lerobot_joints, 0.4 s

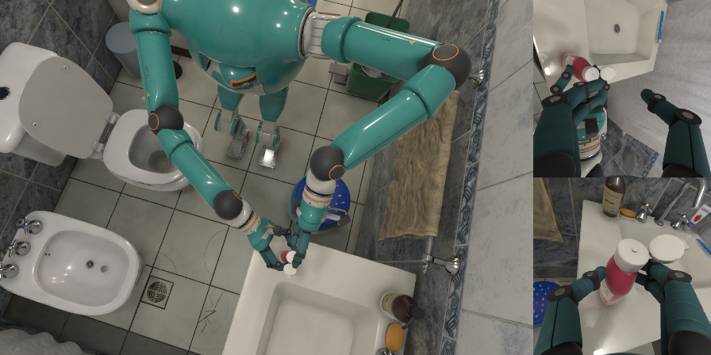R joints 95 0 -46 49 -115 40 -130, 605 317 103, 31 81 -50, 92 -14 36, 34, tips 0 -29 145, 12 22 146, -12 21 146. L joints -23 127 52 110 -101 49 59, 591 321 247, 71 0 -70, 70 1 71, 52, tips 0 35 146, 12 -34 146, -12 -34 147. Torso joints 412. Camera 638 258 1000, -25 -7 -97, -29 96 0
{"right_j1.pos": 95.1, "right_j2.pos": 0.1, "right_j3.pos": -45.7, "right_j4.pos": 48.8, "right_j5.pos": -114.8, "right_j6.pos": 39.5, "right_j7.pos": -130.4, "right_grip.pos": 27, "right_thumb_x.pos": 0.0, "right_thumb_y.pos": -29.3, "right_thumb_z.pos": 145.2, "right_index_x.pos": 11.5, "right_index_y.pos": 22.3, "right_index_z.pos": 146.5, "right_middle_x.pos": -11.5, "right_middle_y.pos": 21.1, "right_middle_z.pos": 146.4, "left_j1.pos": -23.4, "left_j2.pos": 127.0, "left_j3.pos": 52.4, "left_j4.pos": 109.6, "left_j5.pos": -101.0, "left_j6.pos": 48.9, "left_j7.pos": 58.5, "left_grip.pos": 41, "left_thumb_x.pos": 0.0, "left_thumb_y.pos": 35.3, "left_thumb_z.pos": 145.5, "left_index_x.pos": 11.5, "left_index_y.pos": -34.2, "left_index_z.pos": 146.5, "left_middle_x.pos": -11.5, "left_middle_y.pos": -33.7, "left_middle_z.pos": 146.8, "t1.pos": 412.4}

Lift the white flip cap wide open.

{"right_j1.pos": 95.0, "right_j2.pos": 0.6, "right_j3.pos": -45.9, "right_j4.pos": 49.6, "right_j5.pos": -115.2, "right_j6.pos": 39.9, "right_j7.pos": -129.8, "right_grip.pos": 28, "right_thumb_x.pos": 0.0, "right_thumb_y.pos": -30.3, "right_thumb_z.pos": 145.2, "right_index_x.pos": 11.5, "right_index_y.pos": 24.3, "right_index_z.pos": 146.5, "right_middle_x.pos": -11.5, "right_middle_y.pos": 22.2, "right_middle_z.pos": 146.4, "left_j1.pos": -22.0, "left_j2.pos": 125.5, "left_j3.pos": 52.6, "left_j4.pos": 111.3, "left_j5.pos": -101.0, "left_j6.pos": 50.4, "left_j7.pos": 58.5, "left_grip.pos": 42, "left_thumb_x.pos": 0.0, "left_thumb_y.pos": 35.8, "left_thumb_z.pos": 145.2, "left_index_x.pos": 11.5, "left_index_y.pos": -34.2, "left_index_z.pos": 146.7, "left_middle_x.pos": -11.5, "left_middle_y.pos": -33.4, "left_middle_z.pos": 146.5, "t1.pos": 412.3}
